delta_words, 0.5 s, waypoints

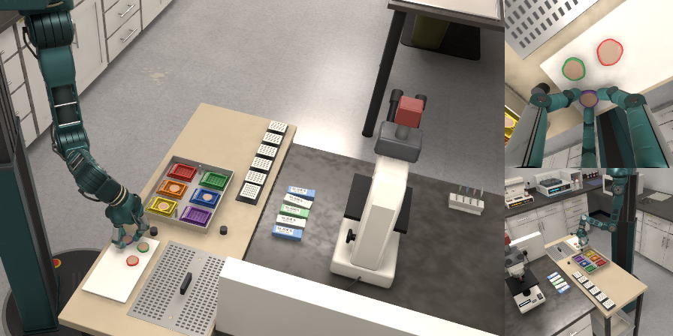R -252 1221 1048, 0 100 -1, -98 0 -18, 29, tips 0 -23 152, 20 11 152, -20 11 152. Base. Camera 2136, 5 66 75, 100 -8 0

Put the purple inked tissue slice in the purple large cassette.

R right 30 up 40 away 20 tipaway 0 close 15t500505498i493496497m507496497 B501500499
